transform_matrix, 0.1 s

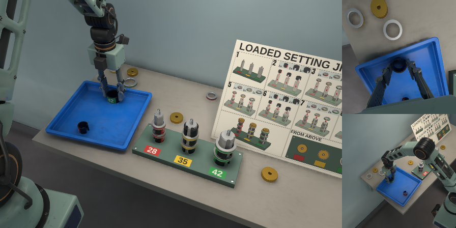R 547 8 35, 1 -1 -100, -13 -99 0, 47. Base. Camera -133 -333 653, 70 14 -70, 22 -98 2
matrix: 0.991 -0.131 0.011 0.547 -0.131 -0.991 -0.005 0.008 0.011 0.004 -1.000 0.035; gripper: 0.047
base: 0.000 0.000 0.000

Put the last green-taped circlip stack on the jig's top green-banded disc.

matrix: 0.991 -0.131 0.011 0.547 -0.130 -0.991 -0.005 0.007 0.012 0.004 -1.000 0.044; gripper: 0.037
